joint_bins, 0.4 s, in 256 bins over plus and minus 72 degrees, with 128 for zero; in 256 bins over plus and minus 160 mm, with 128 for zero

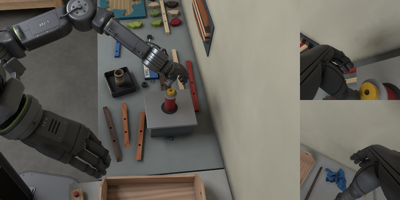R joints 163 19 -147 56 -38 81 -165, 521 -223 669, 0 0 -100, 100 0 0, 81, tips 13 -10 103, 18 89 104, 3 90 105, -11 90 102, -24 88 86. L joints 105 39 -120 71 70 -64 81, 669 333 219, 0 0 -100, -76 -64 0, 46, tips 8 -6 104, 18 -65 106, 3 -65 105, -11 -66 103, -23 -68 92. Torso joints 777. Base. Camera 678 -447 1147, -9 60 -80, 99 15 0

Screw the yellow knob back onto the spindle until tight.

129 128 128 130 128 128 129 255 128 128 128 128 128 128 128 128 128 128 128 128 128 128 128 130 124 126 133 127 124 138 122 130 125 128 128 128 128 128 128 128 128 128 128 128 128 128 129 128 128 128
